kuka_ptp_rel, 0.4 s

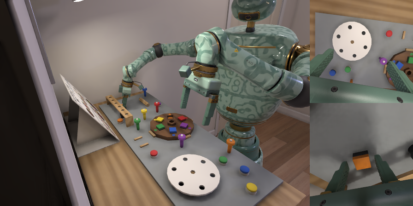R joints 72 80 -76 96 93 -80 -104, 480 -529 41, 22 -16 -96, 55 83 -1, 54. L joints 92 13 -55 78 120 -142 -88, 591 72 255, 22 -7 -97, -31 -95 0, 110. Torso joints 284. Base. Camera 1019 376 550, -59 -67 -45, -73 68 -5

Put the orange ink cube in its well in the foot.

R: PTP_REL {A1 -0.25, A2 -0.17, A3 -0.06, A4 -0.34, A5 -0.41, A6 0.65, A7 -0.25}
